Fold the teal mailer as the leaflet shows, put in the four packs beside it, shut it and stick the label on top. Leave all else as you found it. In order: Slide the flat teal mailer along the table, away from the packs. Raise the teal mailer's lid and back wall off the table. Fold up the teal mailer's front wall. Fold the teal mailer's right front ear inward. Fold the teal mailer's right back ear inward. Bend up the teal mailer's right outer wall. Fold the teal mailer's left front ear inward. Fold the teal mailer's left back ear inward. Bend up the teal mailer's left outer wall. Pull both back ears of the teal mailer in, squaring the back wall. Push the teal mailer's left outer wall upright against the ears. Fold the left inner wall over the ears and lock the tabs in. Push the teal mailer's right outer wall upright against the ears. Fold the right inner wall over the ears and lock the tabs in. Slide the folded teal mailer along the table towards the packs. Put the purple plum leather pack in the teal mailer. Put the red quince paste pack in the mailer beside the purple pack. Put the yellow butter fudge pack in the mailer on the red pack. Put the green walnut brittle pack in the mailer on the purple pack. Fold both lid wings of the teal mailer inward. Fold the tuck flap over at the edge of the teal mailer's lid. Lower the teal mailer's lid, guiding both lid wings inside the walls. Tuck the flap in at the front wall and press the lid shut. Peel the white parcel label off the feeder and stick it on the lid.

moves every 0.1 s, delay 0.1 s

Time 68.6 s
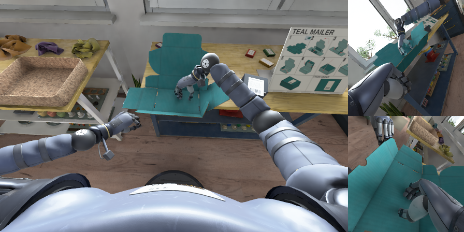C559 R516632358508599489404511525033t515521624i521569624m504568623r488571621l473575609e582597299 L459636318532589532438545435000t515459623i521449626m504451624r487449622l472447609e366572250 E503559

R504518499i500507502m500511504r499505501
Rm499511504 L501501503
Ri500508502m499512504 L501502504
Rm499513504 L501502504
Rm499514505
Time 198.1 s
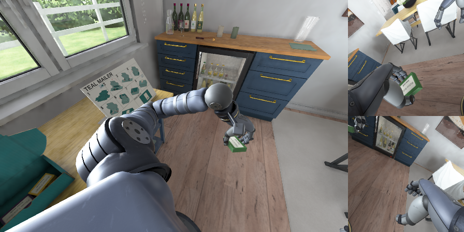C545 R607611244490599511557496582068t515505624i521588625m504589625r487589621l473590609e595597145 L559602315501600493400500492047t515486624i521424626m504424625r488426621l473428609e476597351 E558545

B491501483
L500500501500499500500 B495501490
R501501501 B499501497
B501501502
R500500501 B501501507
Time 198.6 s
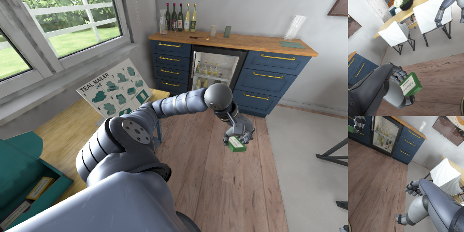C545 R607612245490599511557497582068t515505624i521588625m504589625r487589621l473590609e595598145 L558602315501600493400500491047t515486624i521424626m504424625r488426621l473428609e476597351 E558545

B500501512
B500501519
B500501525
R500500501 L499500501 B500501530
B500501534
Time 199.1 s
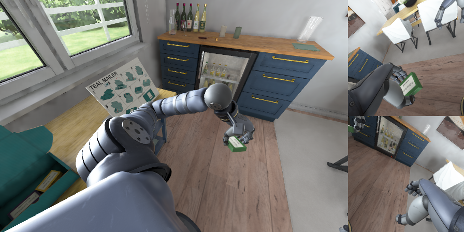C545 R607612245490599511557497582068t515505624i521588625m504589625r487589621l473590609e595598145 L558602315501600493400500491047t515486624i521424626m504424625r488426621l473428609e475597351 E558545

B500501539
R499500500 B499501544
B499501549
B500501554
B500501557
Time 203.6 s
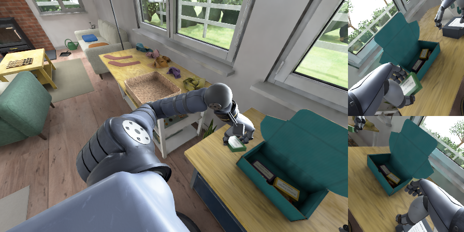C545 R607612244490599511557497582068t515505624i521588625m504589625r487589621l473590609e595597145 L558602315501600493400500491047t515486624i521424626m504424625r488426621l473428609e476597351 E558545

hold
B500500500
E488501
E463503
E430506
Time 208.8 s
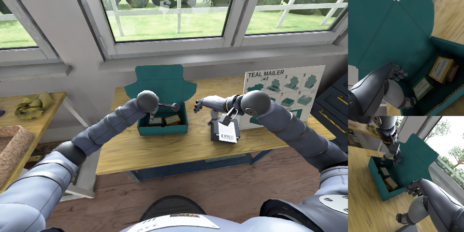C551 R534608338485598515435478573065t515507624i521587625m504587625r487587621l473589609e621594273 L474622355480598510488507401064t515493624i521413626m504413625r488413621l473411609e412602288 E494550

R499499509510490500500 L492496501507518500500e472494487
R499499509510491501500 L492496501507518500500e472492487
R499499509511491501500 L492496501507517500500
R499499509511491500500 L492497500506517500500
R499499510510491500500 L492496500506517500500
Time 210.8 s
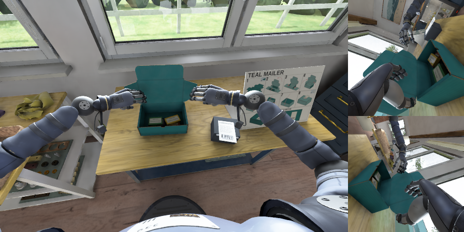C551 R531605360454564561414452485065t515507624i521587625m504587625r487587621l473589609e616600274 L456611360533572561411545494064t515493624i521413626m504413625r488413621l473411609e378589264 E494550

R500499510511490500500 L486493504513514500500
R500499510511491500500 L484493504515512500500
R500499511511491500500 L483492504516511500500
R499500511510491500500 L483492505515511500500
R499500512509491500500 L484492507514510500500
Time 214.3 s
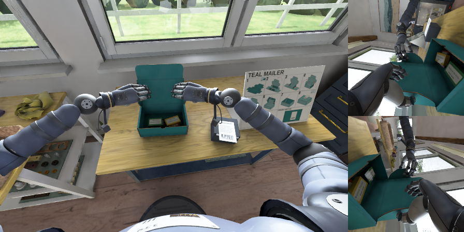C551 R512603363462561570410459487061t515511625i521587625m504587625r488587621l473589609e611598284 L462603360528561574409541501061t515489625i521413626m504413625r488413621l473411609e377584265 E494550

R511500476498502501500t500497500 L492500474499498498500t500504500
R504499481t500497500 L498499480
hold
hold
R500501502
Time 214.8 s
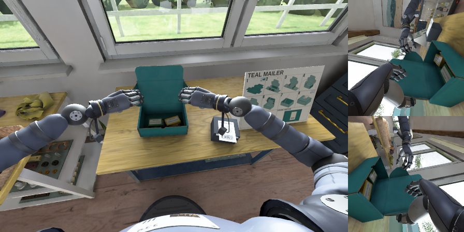C551 R518604356465562570410456494064t515508625i521587625m504587625r488587621l473589609e618596277 L457604352526562574410543495064t515493625i521413626m504413625r488413621l473411609e371580257 E494550

L500500500
hold
R501500499
R501500499
hold
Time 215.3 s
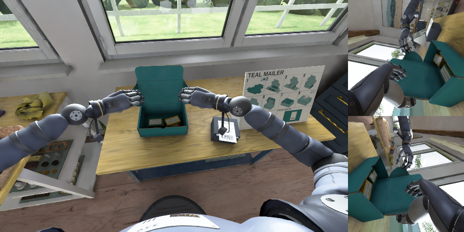C551 R518604356465562570410457494065t515507625i521587625m504587625r488587621l473589609e618596276 L457604352526562574410543495064t515493625i521413626m504413625r488413621l473411609e371580257 E494550

hold
hold
R497501497497502501500 L498495502499500498500t500508500i500493500m500492500r500492500l500493498
R494502494494504502500 L495490504498499495500
R490503490490507502500 L491482507496497492500i500494500m500494500
R488504488488510503500 L488477509495497490500r500498500
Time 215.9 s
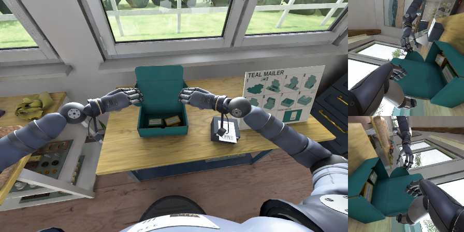C551 R517604354467566568411455500065t515507625i521587625m504587625r488587621l473589609e615600276 L455601353528562573412548493077t515499625i521407626m504407625r488406622l473407608e371580256 E494550

R487504488487512503500 L486474510495497489500
R487504488486512503500 L487474510495497489500
R487504488486511503500 L489473512495497489500
R487505487487511503500 L493472513495497489500
R487505487487512503500 L496472514494498489500e502493512
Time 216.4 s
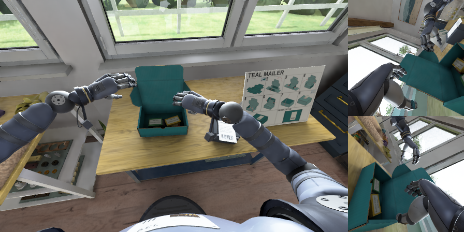C551 R510607347475580555417454530065t515507625i521587625m504587625r488587621l473589609e602614275 L449587359537563568424563483079t515501625i521406626m504406625r488405622l473406607e372580258 E494550

R486505487486512504500 L498472515494498489500e503493514
R481510487486511504500 L499473515495498489500e504495514
R474517487487511503500 L502476515495498488500e505497514
R468524486487511503500 L510486513494499488500
R465528485487510503500 L519497511494499489500
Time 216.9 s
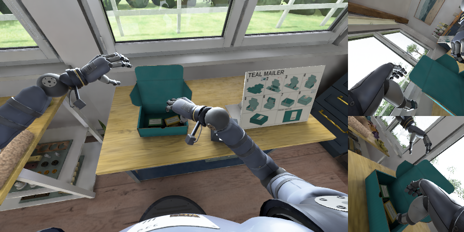C551 R500614339480590538429459558065t515507625i521587625m504587625r488587621l473589609e583625274 L450572367548561563440575473079t515501625i521406626m504406625r488405622l473406607e374578265 E494550

R466530486488510502500 L527506510495498489500
R471530488489509502500 L531510510496498489500
R482529490493505502500 L530513509496499489500
R493526492 L527514509498499489500
R499517493 L519514509502499489500
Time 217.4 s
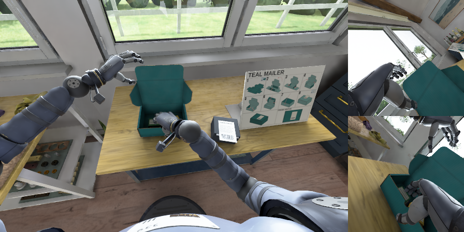C551 R486628333481595524440469574065t515507625i521587625m504587625r488587621l473589609e569631268 L463576372558556559455582465079t515501625i521406626m504406625r488405622l473406607e380583272 E494550

R500507494500500500500 L511514508506500489500t500497500i500503500m500503500r500503500l499501501
R500501496 L505513508509500489500t500493501m500502500
L503511508512500488500t500484501i500508501m500504500r500505500l500503501
L503508508513499487500t501473499i500513501m500507500r500505500l500504501
L504509508512499487500t500470497i500517500m500508499e557535498
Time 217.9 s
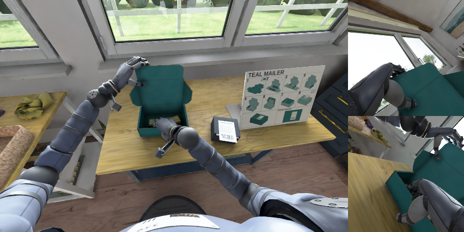C551 R485633331480595524440469574065t515507625i521587625m504587625r488587621l473589609e570632264 L470582377569532565477595478071t517494625i521407626m504409625r488409622l472408608e408615271 E494550

L504510502510500490500t499484498i500513500m500504499
L503513494507500494500t497492498i500515500m500506500r500504500l500503500
L502516486t498503500i500511500m500501500r500501500l500501500
Ri501499500 L502519481t498517501i500505501m500494501r500496500l500496499
L501524480498500503500t498527501i499501501m500488500r500491500l500492498
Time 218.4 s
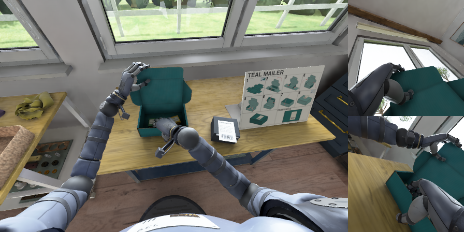C551 R485633331480595524440469574065t515507625i521588625m504587625r488587621l473589609e570632264 L471585374572514568490599490051t517475624i522402624m504417625r488414622l472413609e420625266 E494550

L500527482497500504500t499513500i499516502m500499500r500501500l500501501
Ri500498500 L499529485495500505500t499512500i498516504m500496500r500496500l500497499
L499526487494500505500t500508500m500495500r500496500l500496498e484500482
L499525488493500507500t500508500i498508503m501493500
Ri500498501 L498524490492501509500m501495500
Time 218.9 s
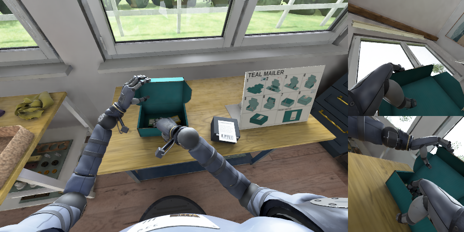C551 R485633331480595524440469574065t515507625i521587625m504587625r488587621l473589609e570632264 L471595364570522568485598484078t515499625i521404625m504406625r488407622l472406608e416627256 E494550

L499520494492501508500l500500501
L499514497494500507500i499507501
Ri500498500 L500509498m500501500l500501500
R500501500 L501503499498501502500i500503500m500502500r500505501
L501497500498501501500i500501499m499503500r500506501l500498499
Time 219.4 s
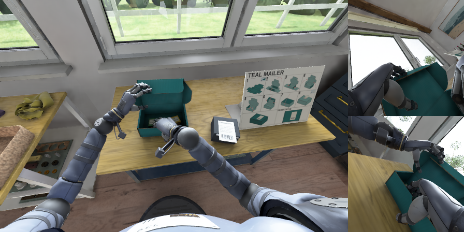C551 R485633331480595524440469574064t515507625i521586626m504587625r488587621l473589609e570632264 L470604361567536565474593475082t515502625i520409627m505401625r488400621l473404607e407624252 E494550

L501490500497501502500t500497500i501495499m499504500r500503501l500501501
L501479500496500503500t500491500i501493499m500511500r500501501
L500468502496500505500t500494501i500499500m500502500r500502500e459463518
L500464504495501505500t500496501r500501500l499499500e453450525
L499465505495501505500t500496500i500507500m499500500r500501500l500504502e456443525
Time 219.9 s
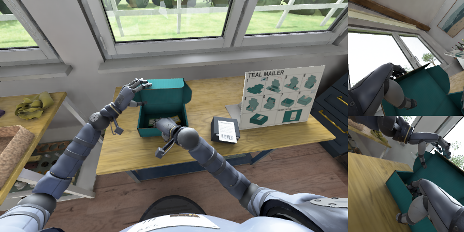C551 R485633330480595524440469574064t515507625i521586626m504587625r488587621l473589609e570632264 L470596361565542563470591471075t515496625i521404626m504408625r488402622l473406607e396615256 E494550

Ri501499499 L499473504496500504500t500495500i500506500m500502500r500501500l500501500e469452519
L499482502497500503500t500494500i500505500e482466512
L500492500t500501499m500505500r500507500l500503501
Li500499500m500501500r500507500l500503501
L500500500t500488499i500507500m500505500r500508500
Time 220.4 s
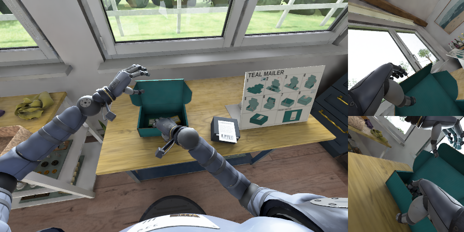C551 R485633330480595524440469574064t515507625i521586625m504587625r488587621l473589609e570632264 L469584362563550560464587465065t515491625i521412626m504410625r488407622l473409608e382594265 E494550

Ri500500501 Lt500501500i500500499m500503500r500502500
R500499500 Lt500493500i500502500r500502500
R502494502 L496499501498500500500t500507500i500498500
R506486505 L491498502495500501500
R515475508499500501500 L485497503491500501500
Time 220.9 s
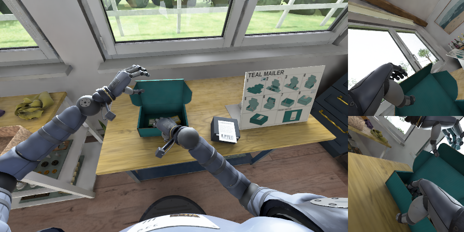C551 R486631331480595524440469574064t515507625i521586626m504587625r488587621l473589609e570631265 L468583363563551559464586464060t515489625i521414626m504414625r488412622l473411609e380591265 E494550

R524465512499499502500i500501500 L480497504489501501500
R532462515498499504500 L478496505488501501500
R537463517498499505500 L478497506487501501500
R538464518497498506500 L478501507487501501500
R538464519497498506500 L477506509487500502500
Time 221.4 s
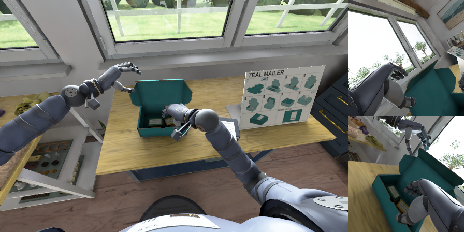C551 R501613338474594521441467574065t515507625i521587626m504587625r488587621l473589609e581625276 L457583365563564545462575447064t515492625i521414626m504414625r488413622l473411609e374577266 E494550

R538464519497498506500 L475513511487500502500e498487504
R538465519497498505500 L474518513488499502500e500492505
R535468523497499506500 L476521513488499501500e503497507
R531473528496499507500 L480520512488500501500
R523482538495499507500 L491518509487500502500
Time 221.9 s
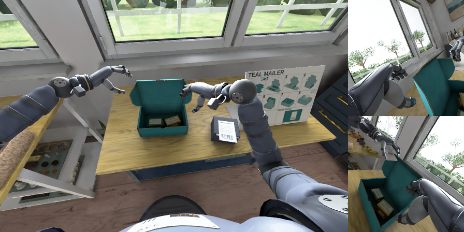C551 R520595349463592515443465574065t515507625i521587626m504587625r488587621l473589609e591615285 L444592371561574529460560431064t515492625i521414626m504414625r488413622l473411609e375574269 E494550

R516490548494500508500 L502514507487500502500
R508500550493500509500 L510511505488500502500
R502509545493499510500 L514510504488500501500
R492521534492499510500 L515509501488499501500
R484528522492499509500 L516507499488498501500
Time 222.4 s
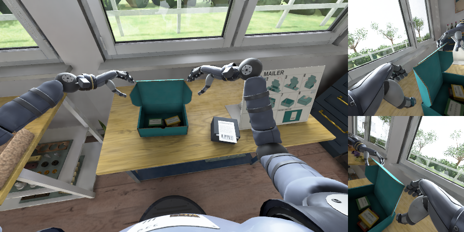C551 R526593373448585502447465577065t515507625i521587626m504587625r488587621l473589609e585609295 L447599373559580510459541419064t515492625i521414626m504414625r488413622l473411609e379569276 E494550

R480522505492502506500 L518505494490496500500
R481511493493506502500 L520503490492494499500e499485503
R483504489496506501500 L518501490495495499500e498486501
R486501489 L515500492499497499500
R489502490503501501500t501500500 L512501492504499499500
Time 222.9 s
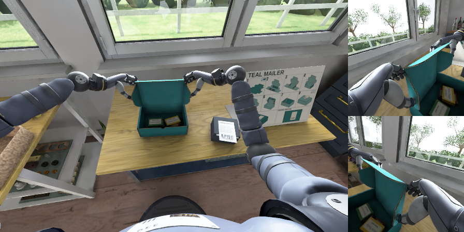C551 R517601374441581496454471584065t514507625i521587626m504587625r488587621l473589609e580613294 L456601370559581503465529411064t515493625i521414626m504414625r488413622l473411609e379564279 E494550

R492503489508500501500 L508502490508500500500
R497503484514499501500 L505504485513501500500
R500505481517499502500e502520469 L503505481518502500500t501500499
R501508480519499503500 L502507480519501501500
R501510481519498502500 L502509481519501500500t501501499
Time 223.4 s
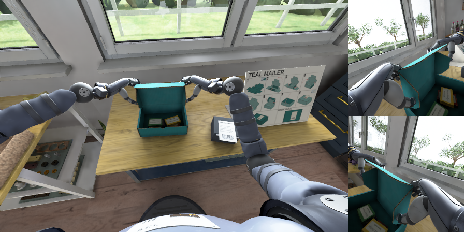C551 R513602366439578513454452575065t514507624i521587626m504587625r488587621l473589609e580623280 L460603363559578520464548420064t515493624i521414626m504414625r488413622l473411609e374567270 E494550

R502510483517498502500t501500500i499499500 L502511483518502500500
R501510486516499502500t501500500 L501511485516501500500t501500500
R501511487515499502500 L501511487515501500500
R501512488514498502500 L502511488514502500500t501500501i500500499
R501513489513498502500t501500500 L501512489513502500500
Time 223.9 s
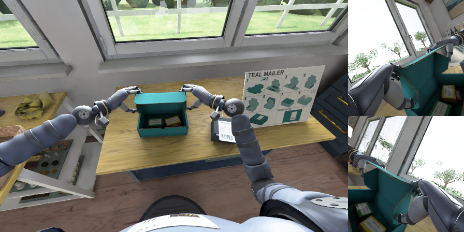C551 R514607359436570533455432557065t515507624i521587626m504587625r488587621l473589609e582628266 L461607356559570541463568437065t515493624i521413626m504414625r488413622l473411609e374585259 E494550

R501513489514498502500i500498500 L500513489514502500500
R501514488515498500500 L500514489515502502500
R502511490512498494500 L499511490511502507500
R502506492507498488500i501498500 L499505492506501513500i500501501e486483500
R502503494504498484500 L499502494502501517500e470457512
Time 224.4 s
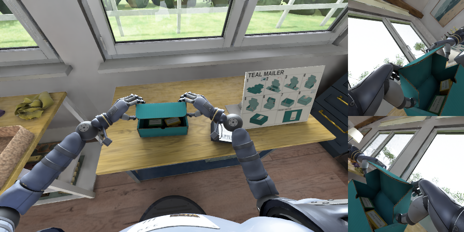C551 R515612354436561547452420537065t516507624i520587625m504587625r488587621l473589609e584630255 L461613350558561554457579457065t515493624i521413625m504414625r488413622l473411609e385608246 E494550

R503504494502499483500t499500500 L499503493500501518500
R503510491501500487500 L498510490499500513500t499500500
R502519487500500492500i500497500 L498519486499500507500i501501500
R501522486 L500522486i501502500
R501518489500500499500 L501518489
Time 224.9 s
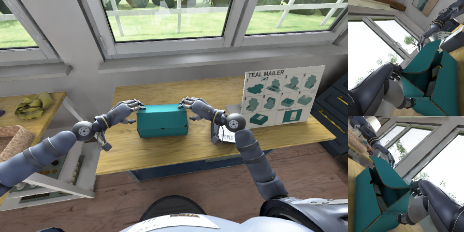C551 R516618349451572549433433533066t515507624i521588625m504587625r488587621l473589609e590628254 L459618345542573555438567459065t515493625i521413626m504414625r488413622l473411609e373589250 E494550

R500506497i500496500 L500505497500500500500
R500491506 L500490506
R499476518e494498525 L499476518
R498466529e491495539 L498466529i499500500
R498468531i500499500e492493541 L498467530e500481526
